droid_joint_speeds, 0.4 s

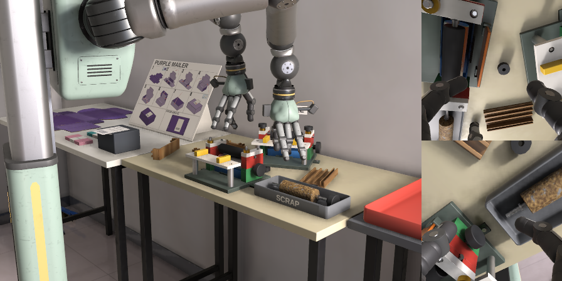R joints 105 26 -122 98 -62 10 -97, 539 -144 111, 0 2 -100, -22 -98 -2, 60, tips 0 -46 145, 23 103 129, 0 32 147, -23 103 129. L joints 108 14 -112 106 -69 5 26, 502 34 165, 12 1 -99, 89 44 11, 62, tips 0 46 145, 23 -102 129, 0 -33 146, -23 -103 129. Torso joints 740. Base. Camera -175 -1300 485, 38 89 -25, 92 -40 -1

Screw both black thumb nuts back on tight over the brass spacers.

[-0.04, -0.04, -0.14, -0.30, 0.08, 0.10, -1.00, 0.67, 0.000, 0.028, 0.000, 0.000, 0.000, 0.000, 0.000, -0.001, 0.000, 0.000, 0.000, 0.000, -0.18, -0.15, 0.04, -0.52, -0.06, 0.10, 0.71, 0.65, 0.000, -0.026, 0.000, 0.000, 0.000, 0.000, 0.000, 0.000, 0.000, 0.000, 0.000, 0.000, 0.001, 0.000, 0.000, 0.000]
